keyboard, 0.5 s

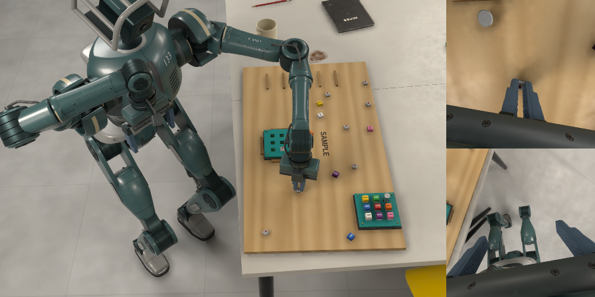R -270 1076 983, 0 100 0, -75 0 -66, 110. L 120 1411 1045, 0 100 0, 96 0 -28, 9. Base. Camera 1450, -6 76 65, 100 8 0

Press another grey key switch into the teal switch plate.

L> x9
